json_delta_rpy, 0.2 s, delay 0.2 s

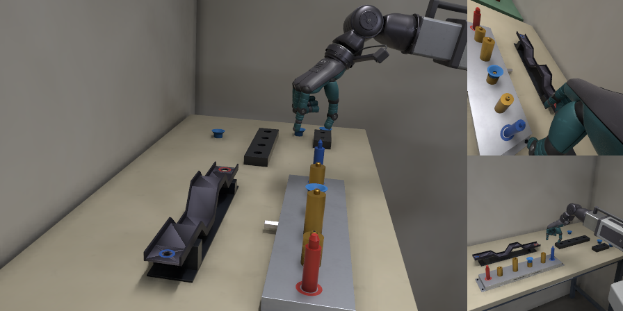R 533 411 972, -1 -1 -100, 52 85 -1, 36, tips 15 10 122, 15 85 123, 6 37 87, -9 31 78, -18 32 70. Base. Camera 122 1294 1214, 54 -78 -32, -81 -58 4

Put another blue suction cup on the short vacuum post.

{"arm": {"position": {"x": 23.8, "y": -40.9, "z": 0.3}, "rotation": {"roll": -0.3, "pitch": 0.2, "yaw": -0.6}, "grip": 0.40}}
